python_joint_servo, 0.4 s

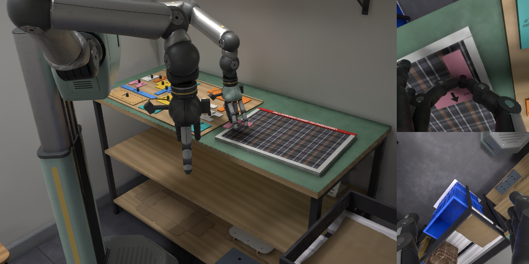R joints 3 126 -6 115 -72 32 27, 382 -501 339, 0 0 -100, 0 100 0, 126, tips 0 -75 145, 23 74 147, 0 74 147, -23 74 147. L joints 86 33 -102 95 -73 -5 83, 537 158 84, 3 -4 -100, -37 93 -5, 7, tips 0 13 144, 23 -79 145, 0 -12 147, -23 -79 145. Torso joints 798. Base. Camera 425 -1391 873, -2 88 -48, 100 -1 -5
right.servo_j([0.060, 2.205, -0.102, 2.000, -1.249, 0.556, 0.469])
right.gripper.move(0.126)
right.move_thumb(0.000, -0.075, 0.145)
right.move_index(0.023, 0.074, 0.147)
right.move_middle(0.000, 0.074, 0.147)
right.move_ring(-0.023, 0.074, 0.147)
left.servo_j([1.503, 0.583, -1.782, 1.653, -1.275, -0.083, 1.445])
left.gripper.move(0.007)
left.move_thumb(0.000, 0.013, 0.144)
left.move_index(0.023, -0.079, 0.145)
left.move_middle(0.000, -0.012, 0.147)
left.move_ring(-0.023, -0.079, 0.145)
torso.move(0.798)
base.move(0.000, 0.000, 0.000)

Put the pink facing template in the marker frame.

right.servo_j([0.058, 2.205, -0.103, 1.999, -1.248, 0.557, 0.469])
left.servo_j([1.497, 0.583, -1.785, 1.653, -1.268, -0.093, 1.443])
left.gripper.move(0.000)
left.move_thumb(0.000, -0.010, 0.133)
left.move_middle(0.000, 0.022, 0.127)
